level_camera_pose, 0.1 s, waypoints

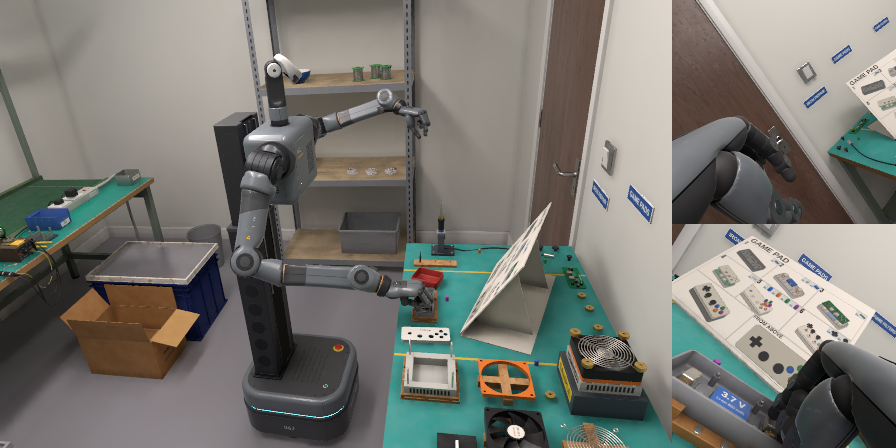R 201 873 1188, 51 86 -5, 84 -51 -19, 0, tips 23 44 81, 23 47 124, 6 44 75, -13 40 67. L 311 555 1937, 31 90 -30, -78 42 47, 7, tips 16 -29 124, 25 -63 125, 6 -44 75, -13 -40 67. Base. Camera 910, -3 44 90, 100 8 0
R550718547551586495584449481000t500500500i500500500m500500500r500500500 L578639734531590470422542547007t500500500i500500500m500500500r500500500 B500500500

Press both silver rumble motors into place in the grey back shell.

R550722547551586495584449480000t501500500i500501500r500499501 Lt500499499i500501500
